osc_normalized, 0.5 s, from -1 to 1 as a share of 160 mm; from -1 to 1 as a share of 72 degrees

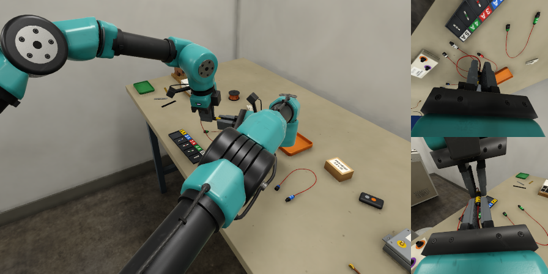R 787 -36 133, -21 98 -1, 96 21 19, 9. L 773 10 152, 19 1 -98, 96 22 18, 11. Camera 165 -393 600, 67 45 -59, 54 -84 -4

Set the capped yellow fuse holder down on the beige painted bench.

[-0.064, -0.009, 0.023, -0.174, 0.791, 0.000, 1.00, 0.000, 0.000, 0.000, 0.000, 0.000, 0.000, 1.00]
